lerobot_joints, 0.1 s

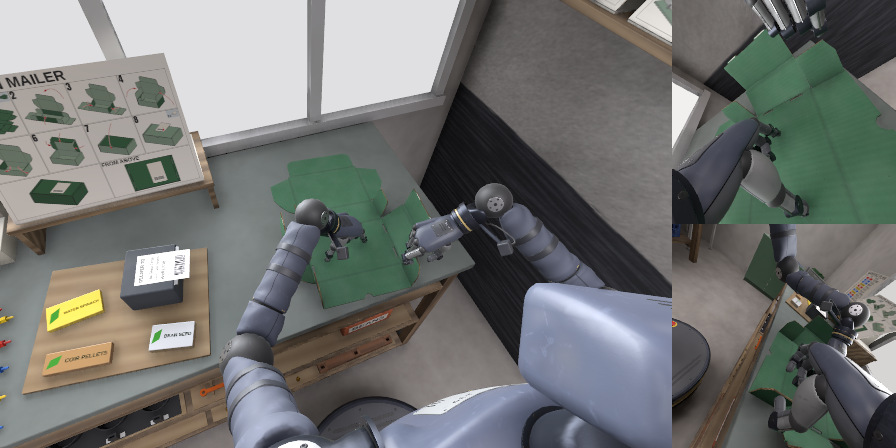R joints 28 40 -28 109 87 -83 -50, 435 -137 86, 0 15 -99, -2 99 15, 24, tips 17 20 107, 17 74 108, 6 43 74, -10 41 66, -21 39 59. L joints 40 12 -41 80 55 -75 -36, 553 2 12, 0 1 -100, -28 96 1, 72, tips 15 12 122, 15 -107 123, 6 -43 74, -10 -40 66, -22 -39 59. Torso joints 641. Base. Camera 93 216 810, 55 -21 -81, -27 -96 7
{"right_j1.pos": 28.5, "right_j2.pos": 40.2, "right_j3.pos": -28.4, "right_j4.pos": 108.9, "right_j5.pos": 87.1, "right_j6.pos": -82.5, "right_j7.pos": -50.1, "right_grip.pos": 25, "right_thumb_x.pos": 16.6, "right_thumb_y.pos": 19.6, "right_thumb_z.pos": 106.7, "right_index_x.pos": 16.7, "right_index_y.pos": 73.8, "right_index_z.pos": 107.7, "right_middle_x.pos": 6.4, "right_middle_y.pos": 43.3, "right_middle_z.pos": 74.1, "right_ring_x.pos": -9.6, "right_ring_y.pos": 40.6, "right_ring_z.pos": 66.2, "right_little_x.pos": -21.0, "right_little_y.pos": 38.7, "right_little_z.pos": 59.3, "left_j1.pos": 40.4, "left_j2.pos": 11.8, "left_j3.pos": -40.5, "left_j4.pos": 80.1, "left_j5.pos": 54.9, "left_j6.pos": -75.1, "left_j7.pos": -36.1, "left_grip.pos": 75, "left_thumb_x.pos": 15.2, "left_thumb_y.pos": 11.9, "left_thumb_z.pos": 122.3, "left_index_x.pos": 15.2, "left_index_y.pos": -106.9, "left_index_z.pos": 123.1, "left_middle_x.pos": 6.5, "left_middle_y.pos": -43.3, "left_middle_z.pos": 74.3, "left_ring_x.pos": -9.7, "left_ring_y.pos": -39.9, "left_ring_z.pos": 66.0, "left_little_x.pos": -21.7, "left_little_y.pos": -39.5, "left_little_z.pos": 59.2, "t1.pos": 641.2, "forward.pos": 0.0, "left.pos": 0.0, "turn_left.pos": 0.0}

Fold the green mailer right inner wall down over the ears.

{"right_j1.pos": 29.0, "right_j2.pos": 40.0, "right_j3.pos": -28.5, "right_j4.pos": 108.0, "right_j5.pos": 87.3, "right_j6.pos": -82.8, "right_j7.pos": -50.6, "right_grip.pos": 25, "right_thumb_x.pos": 16.7, "right_thumb_y.pos": 19.4, "right_thumb_z.pos": 106.7, "right_index_x.pos": 16.7, "right_index_y.pos": 73.7, "right_index_z.pos": 107.7, "right_middle_x.pos": 6.4, "right_middle_y.pos": 43.3, "right_middle_z.pos": 74.2, "right_ring_x.pos": -9.6, "right_ring_y.pos": 40.7, "right_ring_z.pos": 65.7, "right_little_x.pos": -20.8, "right_little_y.pos": 38.6, "right_little_z.pos": 59.3, "left_j1.pos": 40.0, "left_j2.pos": 11.4, "left_j3.pos": -41.0, "left_j4.pos": 78.3, "left_j5.pos": 54.7, "left_j6.pos": -74.3, "left_j7.pos": -37.0, "left_grip.pos": 72, "left_thumb_x.pos": 15.4, "left_thumb_y.pos": 7.3, "left_thumb_z.pos": 123.2, "left_index_x.pos": 17.1, "left_index_y.pos": -112.7, "left_index_z.pos": 120.2, "left_middle_x.pos": 6.5, "left_middle_y.pos": -43.4, "left_middle_z.pos": 74.9, "left_ring_x.pos": -9.8, "left_ring_y.pos": -39.9, "left_ring_z.pos": 65.5, "left_little_x.pos": -21.6, "left_little_y.pos": -39.5, "left_little_z.pos": 59.3, "t1.pos": 640.4, "forward.pos": 0.0, "left.pos": 0.0, "turn_left.pos": 0.0}
